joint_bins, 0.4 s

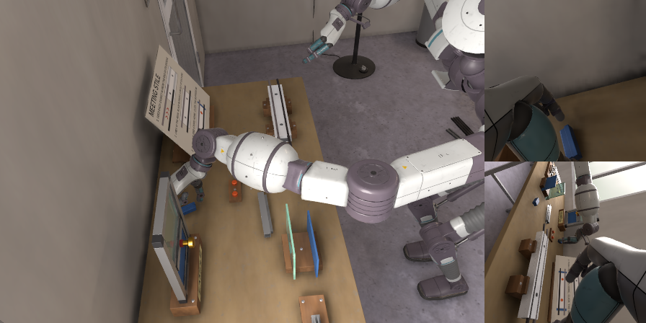R joints 103 103 -52 139 93 -36 -37, 574 -355 202, 69 -14 -71, 35 92 16, 47, tips 22 11 154, 22 104 155, 9 55 93. L joints 129 23 -95 59 61 -71 67, 1044 155 36, 1 0 -100, -92 -40 -1, 47, tips 22 -12 153, 21 -104 155, 9 -54 93. Torso joints 289. Base. Camera 810 964 1024, 3 -70 -71, -99 5 -10

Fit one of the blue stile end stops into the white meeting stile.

128 128 128 128 128 128 128 103 128 128 128 128 128 128 128 128 128 124 128 128 128 125 130 130 99 128 127 128 128 129 128 128 128 128 128 128 128 128
